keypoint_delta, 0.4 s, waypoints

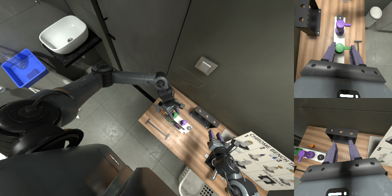R 405 698 10, 27 67 69, 93 0 -36, 36. L 183 734 128, 40 79 -46, -75 0 -66, 45. Base. Camera 1814, 0 95 32, 100 0 0

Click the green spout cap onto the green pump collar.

R500500500 L500500501489500490511500510 B500500500
